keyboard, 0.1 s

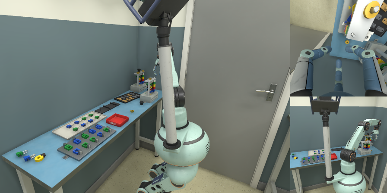R 146 372 1549, 0 100 0, -71 0 71, 43, tips 0 -29 146, 25 15 146, -25 15 146. Base. Camera 597, 1 36 93, 100 -3 0

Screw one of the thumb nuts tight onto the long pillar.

> d6 f12 w11 q9
